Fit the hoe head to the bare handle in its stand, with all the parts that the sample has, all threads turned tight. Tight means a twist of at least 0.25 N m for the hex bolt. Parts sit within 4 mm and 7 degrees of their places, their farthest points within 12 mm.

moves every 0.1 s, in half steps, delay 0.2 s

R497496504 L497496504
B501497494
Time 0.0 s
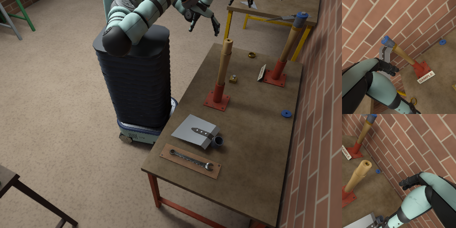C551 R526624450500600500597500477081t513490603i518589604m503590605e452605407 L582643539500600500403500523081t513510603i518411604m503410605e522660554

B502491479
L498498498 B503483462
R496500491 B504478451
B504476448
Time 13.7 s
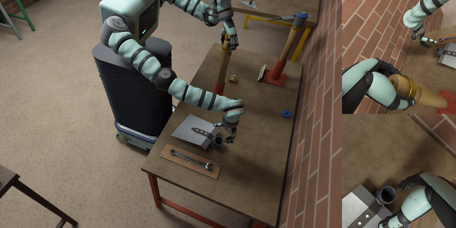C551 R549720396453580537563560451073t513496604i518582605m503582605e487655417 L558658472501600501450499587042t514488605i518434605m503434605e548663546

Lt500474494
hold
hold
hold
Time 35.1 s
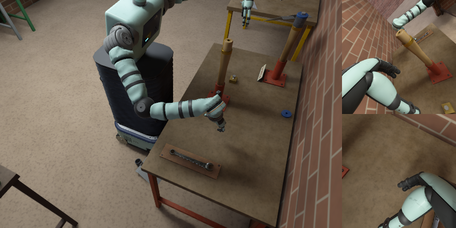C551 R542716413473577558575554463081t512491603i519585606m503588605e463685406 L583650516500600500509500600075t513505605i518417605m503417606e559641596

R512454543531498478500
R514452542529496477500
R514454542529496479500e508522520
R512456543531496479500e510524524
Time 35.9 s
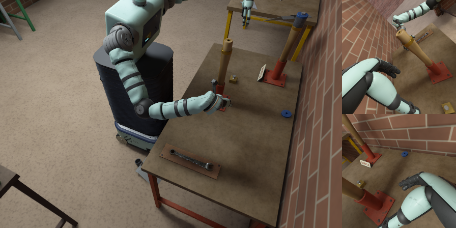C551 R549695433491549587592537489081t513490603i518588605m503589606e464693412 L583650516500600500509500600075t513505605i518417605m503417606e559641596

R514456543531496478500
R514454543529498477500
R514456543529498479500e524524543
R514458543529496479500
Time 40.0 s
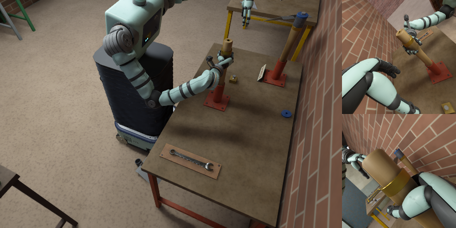C551 R557672480495500600600500505021t513523605i517563606m504551606e470708438 L584650516500600500509500600075t513505605i518417605m503417606e559641596

Rt500501500i500498500m500498500
Rt501517495i500489497m500496497
Rt503531487i500480494m500492494
Rt505537480i499475491m501488492
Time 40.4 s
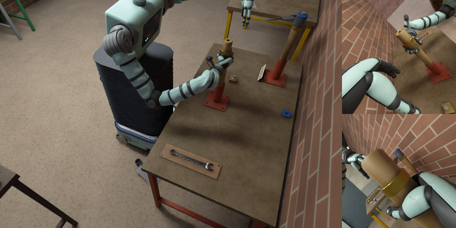C551 R557672480495500600600500505020t513521605i517563606m504545606e470707438 L584650516500600500509500600075t513505605i518417605m503417606e559641596

Rt504530484i499482494
Rt504527486m501492496
Rt504527486i501488497m502495498
hold
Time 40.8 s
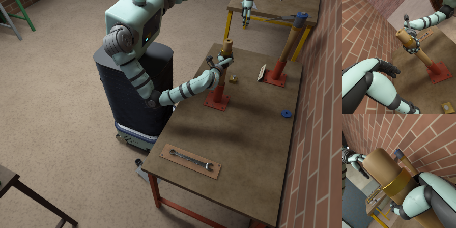C551 R557672480495500600600500505001t513531601i516550601m502540601e471707438 L584650516500600500509500600075t513505605i518417605m503417606e559641596

hold
hold
R496488499
R496476499
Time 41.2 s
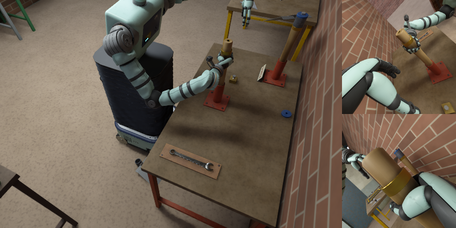C551 R557672480495500600600500505003t513530601i517551602m505540601e470708438 L584650516500600500509500600075t513505605i518417605m503417606e559641596

R498458500
R498448500
R496438501t504530485m499496499
R496434501
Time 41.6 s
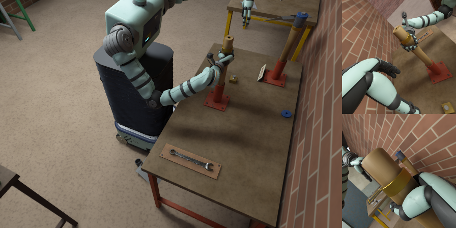C551 R557666480495500600600500505003t513530601i517551602m505540601e472706437 L584650516500600500509500600075t513505605i518417605m503417606e559641596

R496436499e527472485
R496436499e529472487
R498436500
R498436500
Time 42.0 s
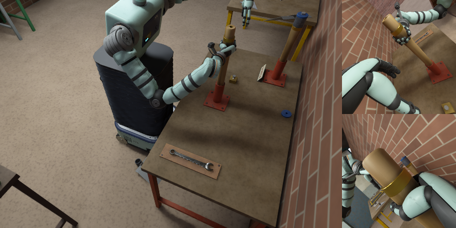C551 R557653480495499600600500505003t512530601i517551602m503540602e477701433 L584650516500600500509500600075t513505605i518417605m503417606e559641596

R496438501
R494440501
R496446499
R496452499
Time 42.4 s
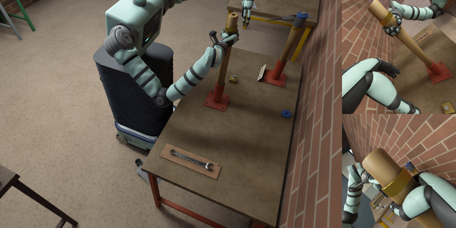C551 R557639480495499600600500505003t512530601i517551602m503540602e483692428 L584650516500600500509500600075t513505605i518417605m503417606e559641596

R496462499
R496470501e514484501
hold
hold
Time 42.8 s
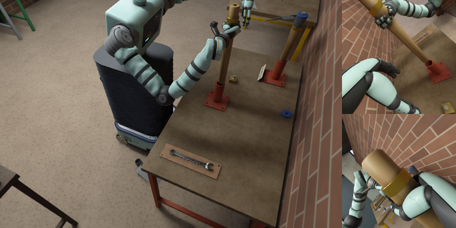C551 R557632480495500600600500505003t512530601i517551602m503540602e486687426 L584650516500600500509500600075t513505605i518417605m503417606e559641596

hold
R496494499
R494494499496500499500
R485500491496502499500
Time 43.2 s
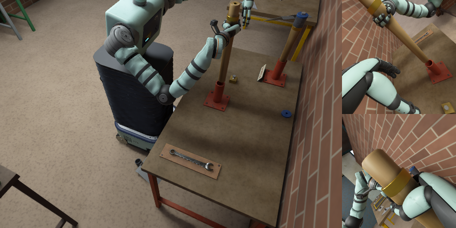C551 R557631480495499600600500505003t512530601i517551602m503540602e487687426 L584650516500600500509500600075t513505605i518417605m503417606e559641596

R471504482498506500500
R455508471500508500500
R445514461500510500500
R432520452498514498500e431538476
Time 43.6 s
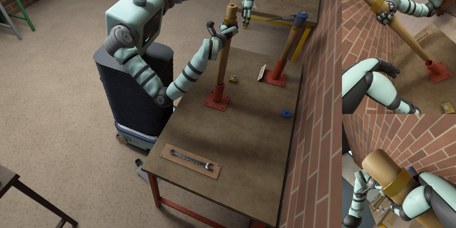C551 R552632476499500600600500501003t512530601i517551602m503540602e481690423 L584650516500600500509500600075t513505605i518417605m503417606e559641596

R422522448498516498500e419540478
R421524446500516500500e411536476
R421524446500514500500e408532482
R421524446498514500500e405530487
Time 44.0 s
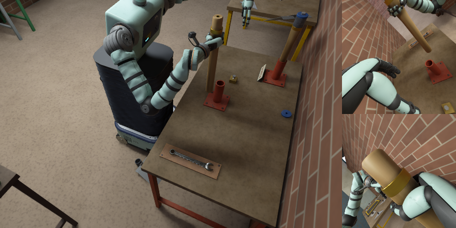C551 R536638465512499599599500488003t512530601i517551602m503540602e463698417 L583650516500600500509500600075t513505605i518417605m503417606e559641596

R421522446498516500500t506530484e401526495
R419524447500516500500e399524505
R418524449500514500500e399522515
R417526453500512500500e402520524
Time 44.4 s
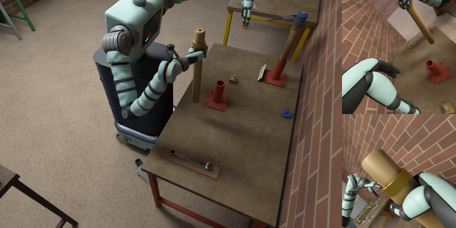C551 R519645452525498597597500475003t512530601i517551602m503540602e440705417 L583650516500600500509500600075t513505605i518417605m503417606e559641596

R415526457498512500500e402516532
R413526465498510500500e406514541
R412528473500506500500e409510549
R408530480500504502500e411506558
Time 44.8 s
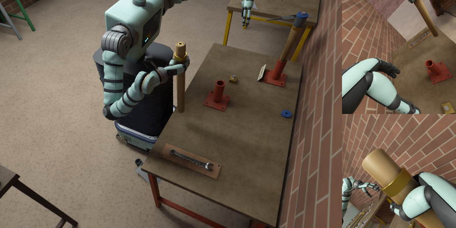C551 R501651442535498594594500465003t512530601i517551602m503540602e417709425 L583650516500600500509500600075t513505605i518417605m503417606e559641596

R408530490
R412536503498496500500
R417544510498490498500
R430558515496486497500e453498572
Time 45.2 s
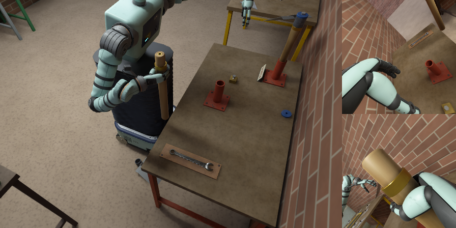C551 R482659440537498593593500463003t512530601i517551602m503540602e398709440 L583650516500600500509500600075t513505605i518417605m503417606e559641595

R446572516494484499500e469502565
R462582515494482499500e482500550
R477588516494482497500e491500535
R487592516494482497500e502504523
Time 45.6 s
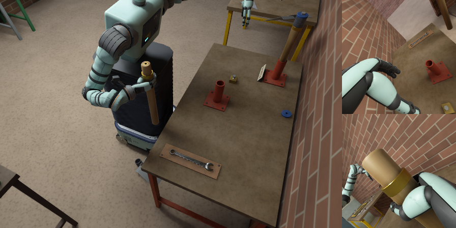C551 R469676443528499596596498472003t512530601i517551602m503540602e389709456 L583650516500600500509500600075t513505605i518417605m503417606e559641595

R493594515494480497500e510508512
R497592516493480497500e514510503
R497590516490482498500e516510499
R495590515492482498500e516510493
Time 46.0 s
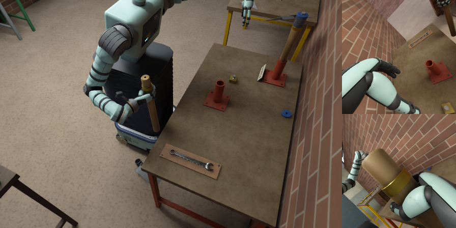C551 R467697446514500599599494486003t512530601i517551602m503540602e391710461 L583650516500600500509500600075t513505605i518417605m503417606e559641595

R491590517493478497500e515508487
R482588517490476498500e512504480
R474584517490474498500e509502475
R464580517490472498500
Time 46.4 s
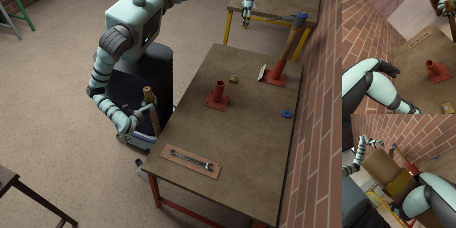C551 R464718450498504600600492502003t512530601i517551602m503540602e394712459 L583650516501600500509500600075t513505605i518417605m503417606e559641595

R454576517490470500500e494490458
R446568518488468500500e488480449
R439564519488466500500e487476442
R433558520488464500500e490478445
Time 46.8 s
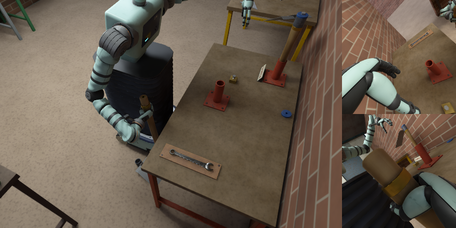C551 R454737454476509597596492525003t513530601i517551602m503540602e393710450 L583650516500600500509500600075t513505605i518417605m503417606e559641595

R431554519488464500500e495482454
R431554519489464502500e499486461
R429554519489464502500e505492473
R429552521488464500500e507496483
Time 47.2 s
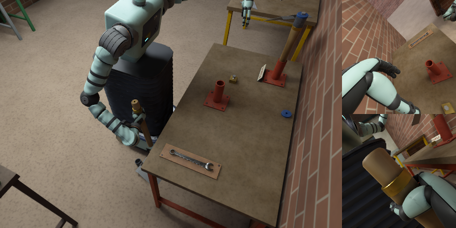C551 R438751458451514586586495551003t513530601i517551602m503540602e391706440 L583650516500600500509500600075t513505605i518417605m503417606e559641595

R429552521488464500500e510502492
R429554521488464500500e511510504
R429554521488464500500e511512506
R431552521488464498500
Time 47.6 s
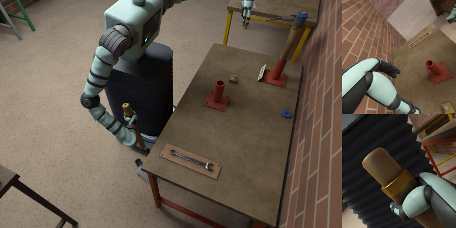C551 R421764461429518568569500572003t513530601i517551602m503540602e393706439 L583650516501600500509500600075t513505605i518417605m503417606e559641595

R433550521490464498500
R441546519490468498500
R448540518490472498500
R456532516492478498500
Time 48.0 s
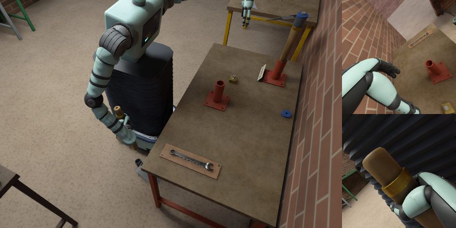C551 R405776465414521547548504587003t513530601i517551602m503540602e396710444 L583650516500600500509500600075t513505605i518417605m503417606e559641595

R467526512493482497500
R476518510493486497500
R482512507494490497500
hold
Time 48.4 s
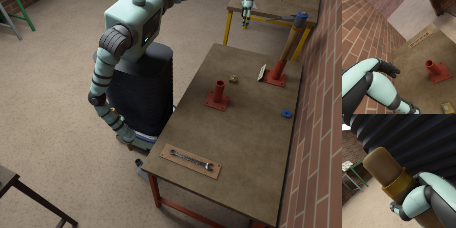C551 R396783467408522533535508593003t513530601i517551602m503541602e398712449 L583650516500600500509500600075t513505605i518417605m503417606e559641595

R500498502
hold
hold
hold
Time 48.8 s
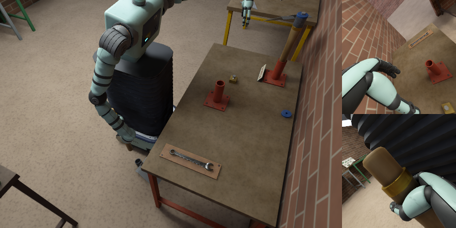C551 R395784467408522531534509594003t513530601i517551602m503541602e398712450 L583650516500600500509500600075t513505605i518417605m503417606e559641595

hold
R502498500
hold
R502498500499500496500
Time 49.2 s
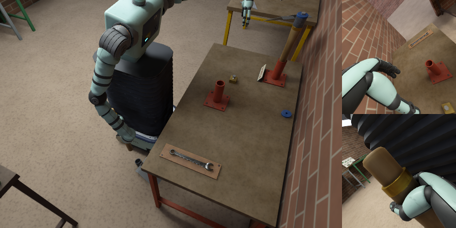C551 R396784467408522531534509594003t513530601i517551602m503541602e398713450 L583650516500600500509500600075t513505605i518417605m503417606e559641595

hold
hold
L498498502
R498504502e499506494 L500508502e502508498
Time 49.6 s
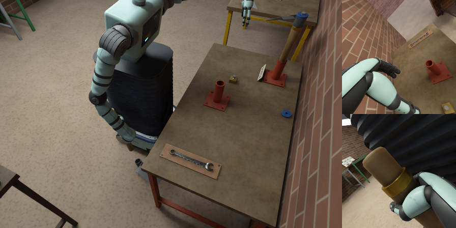C551 R396784467408523531534508594003t513530601i517551602m503541602e398713450 L583650516500600500509500600075t513505605i518417605m503417606e559641595

R496516501500500500500t504530485i500488496e500514482 L502522500e506518501
R498526502e499526471 L502534498500500502500e510530502
R500536502e503532472 L502544498e512540502
R498542500e509536477 L502546500e511542504
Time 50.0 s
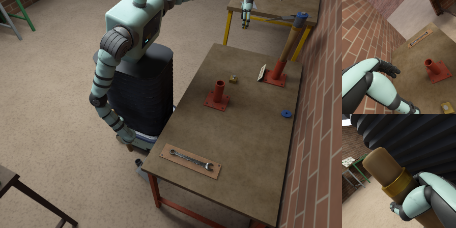C551 R395788468408522531533508594003t512530601i517550602m503541602e399716446 L584655515500600500509500600075t513505605i518417605m503417606e560645596

R498538500498500498500e506534481 L498538502500500500500e511538504
R498530502e498532481 L497532504e512536502
R498530502e498532481 L497532504e512538500
R498530500500500498500e500532482 L498532502e512538500
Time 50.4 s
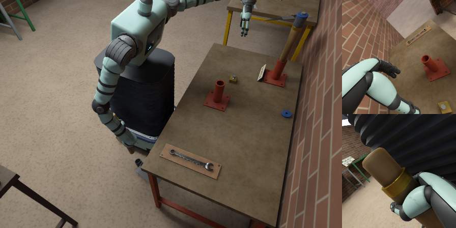C551 R395798468407522531533508594003t512530601i517550602m503541602e400723442 L584666515500600500509500600075t513505605i518417605m503417606e562654597

R500530500e499534484 L500532500e515538499
R500532500e500534482 L500534502e515540499
R500532502e498532481 L498532502e515540499
R500532500e498532479 L498530502e515540499
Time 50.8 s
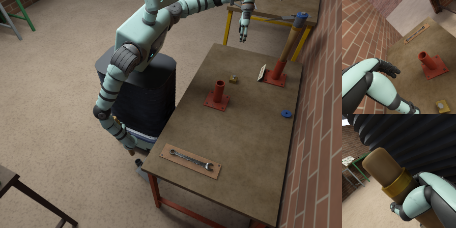C551 R395806468407521531533508594003t512530601i517550602m503541602e401731438 L585674515500600500509500600075t513505605i518417605m503417606e565663598

R500534500e502534478 L498534502e515542499
R500532500e502532480 L497532504e515540499
R500530500t505530484i500489497m501494497e502532478 L495528503e515540499
R500532500e505532474 L495528503e515540499
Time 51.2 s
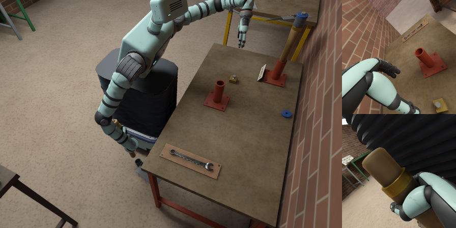C551 R395814468407521531533508594003t511530601i517550602m503541602e401739434 L584682515500600500509500600075t513505605i518417605m503417606e567672599

R502532498e505530473 L495526503e515538499
R504522499497500495500e500524467 L495514503e515534495
R502510498e500510469 L495500503500500498500e511520494
R500500498499502496500e501502482 L495494503
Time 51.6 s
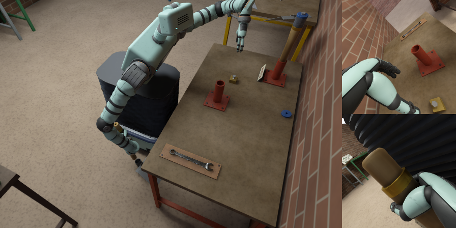C551 R395821468407522531533508594002t511530601i517550602m502541602e403744430 L584688515500600500509500600075t513505605i518417605m503417606e569678599

L495494503498500500500
hold
hold
hold
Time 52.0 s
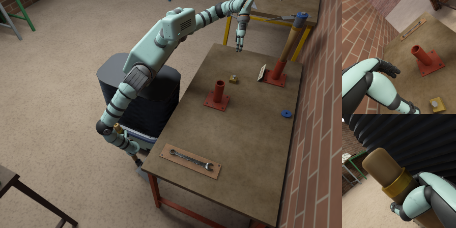C551 R396822467408524531534508594002t511530601i517550602m502540602e402745426 L583687516501600499509500600075t513505605i518417605m503417606e570680599

hold
R502498500 L498498502
R504498499500500500500
R506498499
